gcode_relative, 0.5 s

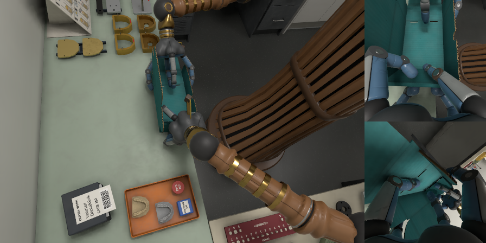R 595 -76 882, -1 80 -60, -1 60 80, 32, tips 0 -32 178, 77 5 181, 0 20 179, -88 0 179. L 597 87 871, 4 -63 -78, -73 -55 41, 19, tips 0 4 181, 35 0 132, 0 -34 132, -34 -1 131. Base. Camera 744 397 1624, -19 -37 -91, -97 20 12

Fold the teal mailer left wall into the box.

T1 G91 G1 X0.1 Y-0.3 Z-0.1 A0.0 B0.0 C0.0 S36.4
T1 M100 (thumb) 0.0 -5.9 -0.8
T1 M100 (ring) 2.0 -5.0 -1.1
T2 G91 G1 X-0.4 Y0.4 Z0.1 A2.2 B0.0 C-0.3 S2.8
T2 M100 (thumb) 0.0 -3.8 -3.2
T2 M100 (ring) -0.5 0.7 1.2
